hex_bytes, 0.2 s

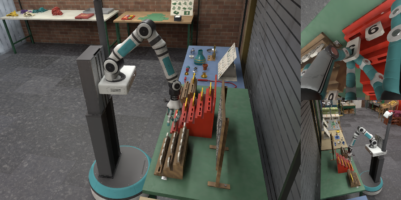R 123 1040 1373, -1 97 -24, 97 -4 -23, 5, tips 0 -11 146, 97 -31 142, 7 8 146, -6 8 147, -89 -29 145. Base. Camera 1144, -2 54 84, 100 5 0

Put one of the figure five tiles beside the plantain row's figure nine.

815802851800800800FFF800800800800800800800800800800800800800800800800800800
